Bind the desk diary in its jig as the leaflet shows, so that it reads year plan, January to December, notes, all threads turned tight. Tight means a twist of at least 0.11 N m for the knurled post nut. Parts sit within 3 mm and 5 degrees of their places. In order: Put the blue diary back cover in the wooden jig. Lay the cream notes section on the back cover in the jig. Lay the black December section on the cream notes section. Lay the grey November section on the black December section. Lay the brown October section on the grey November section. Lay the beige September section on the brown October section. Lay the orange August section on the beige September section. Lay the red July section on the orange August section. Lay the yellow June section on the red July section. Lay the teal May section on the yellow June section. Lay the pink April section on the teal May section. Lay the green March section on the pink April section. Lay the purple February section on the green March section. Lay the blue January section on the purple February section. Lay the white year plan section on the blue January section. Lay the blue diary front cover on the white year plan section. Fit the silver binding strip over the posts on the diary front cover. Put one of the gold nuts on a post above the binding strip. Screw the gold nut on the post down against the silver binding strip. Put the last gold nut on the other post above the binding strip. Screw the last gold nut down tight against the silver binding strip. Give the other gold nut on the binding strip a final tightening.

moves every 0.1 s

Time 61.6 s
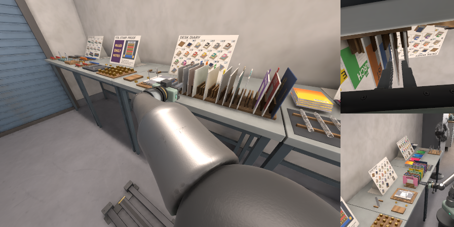C534 R511545380557500582418497557016e512526250 E491534

hold
hold
R501500500500500500500
hold
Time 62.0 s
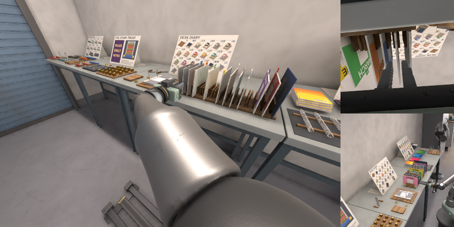C534 R512544380557500582418500557016e511526249 E491534

R500500500
R501500502
R506500510
R512500517
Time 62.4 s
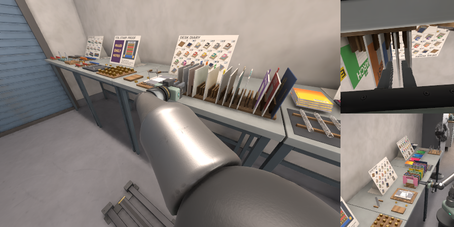C534 R514544382557500582418500557016e512525251 E491534

R513501518
R509500513
R504500507
R501500502
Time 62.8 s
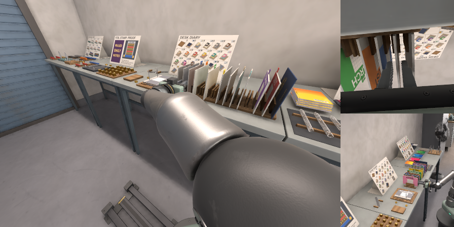C534 R517545387557500582418500557016e516524257 E491534

hold
R500500500500500500484
hold
hold
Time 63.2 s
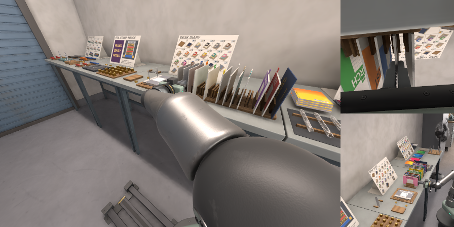C534 R517545387557500582418500557003e516524257 E491534

hold
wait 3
Re488503495
Re476505490
Re472507489
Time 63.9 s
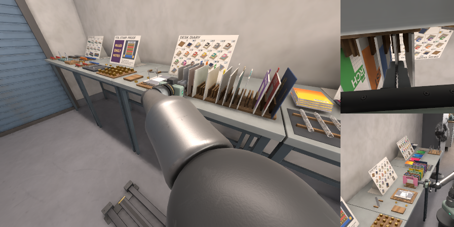C534 R517545387557500582418500557003e511525255 E491534

Re471509490
Re469511491
Re468512492
R500495499e476509494
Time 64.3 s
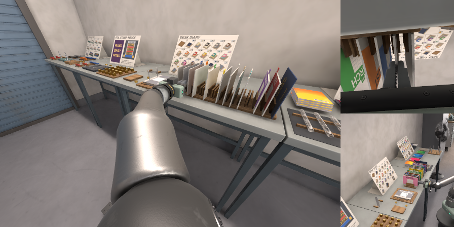C534 R517544387557500582418500557003e498530251 E491534

R500482499e494503496
R500466500
R500451500
R500441500
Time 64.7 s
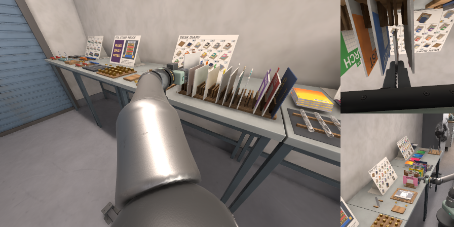C534 R517531387557501582418500557003e500529250 E491534

R500437500
R499439501502500501500
R495445504506500506500
R489460508509500511500
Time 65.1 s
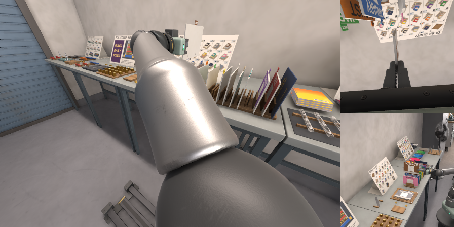C534 R516502388558501582419491557003e509526256 E491534

R481483513511500515500
R474502517513500517500
R470515520516500520500
R470521521517500523500
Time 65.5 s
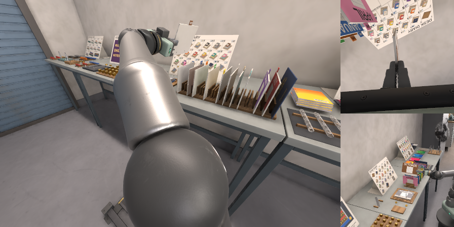C534 R504504396558500582427457552003e501529265 E491534

R471522520517500525500
R472522519518499525500
R473521519518499525500e467519514
R473521519518500525500
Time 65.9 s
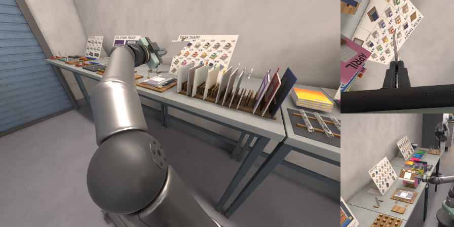C534 R492514405558500582451420535003e486536272 E491534

R471521519518500524500
R471523519517500524500
R470525520517500524500
R470527521516500522500
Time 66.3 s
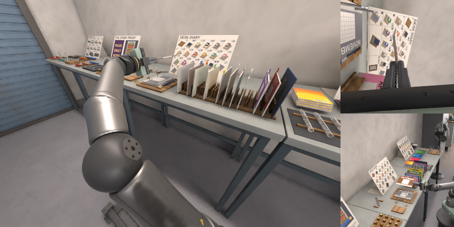C534 R479525414558500581485402511003e474546281 E491534

R473529519513499518500
R478528514509499512500e488516513
R488522507505500506500
R496516503
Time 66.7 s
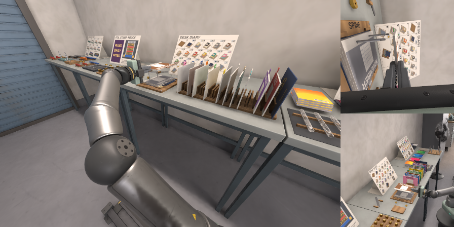C534 R472536419558500582500400500003e468554287 E491534

R500508500
R500504500
hold
R500500500
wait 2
